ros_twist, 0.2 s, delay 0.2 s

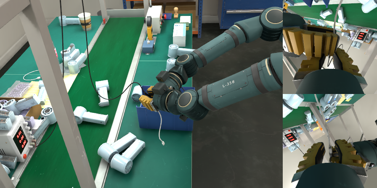R 752 -102 1017, 54 81 -25, -72 59 36, 28. L 765 -96 1053, 72 -61 -34, 56 79 -24, 14. Camera 639 628 1629, 16 -78 -61, -99 -14 -8

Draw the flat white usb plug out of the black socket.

right_twist: {linear: {x: 0.001, y: 0.000, z: 0.001}, angular: {x: 0.04, y: -0.01, z: 0.00}}
right_gripper: {position: 0.000}
left_twist: {linear: {x: 0.000, y: 0.000, z: 0.000}, angular: {x: 0.00, y: 0.00, z: 0.00}}
left_gripper: {position: 0.007}
